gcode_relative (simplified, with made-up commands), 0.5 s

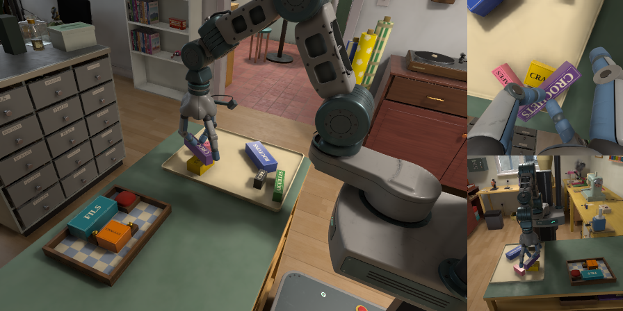R 605 -50 111, 0 -1 -100, 50 87 -1, 7, tips 0 -12 156, 99 0 155, 0 15 156, -97 0 156. Base. Camera 229 616 605, 29 -76 -58, -91 -41 8

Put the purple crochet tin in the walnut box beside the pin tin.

G91 G1 X-9.0 Y154.5 Z0.5 A-0.3 B0.1 C-24.4 S0.0
